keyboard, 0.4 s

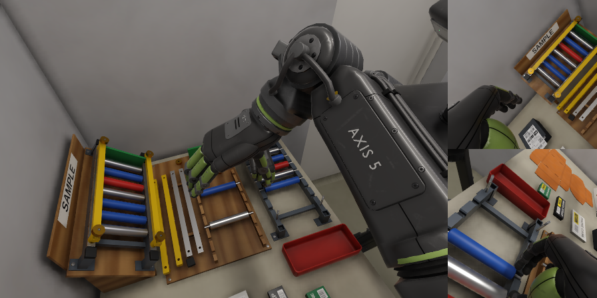R 98 696 565, -3 99 12, 28 12 -95, 29, tips 15 24 124, 23 68 125, 7 69 125, -10 42 64, -22 40 58. L -8 323 266, 0 100 0, 100 0 3, 96, tips 15 12 123, 21 -106 124, 4 -106 125, -13 -107 122, -28 -104 102. Base. Camera 782, -5 70 72, 100 6 0

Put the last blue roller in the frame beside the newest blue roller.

R> a85 f3 w2 q1 ring 0 -1 0 little 1 -1 1
